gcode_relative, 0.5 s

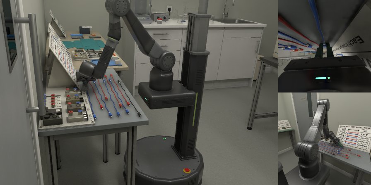R 513 -100 16, -2 -79 -61, 100 -2 0, 11. Base. Camera 650 1490 590, -27 -89 -38, -96 28 4

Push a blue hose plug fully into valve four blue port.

G91 G1 X2.1 Y33.2 Z57.6 A13.0 B-0.7 C-20.9 S0.2
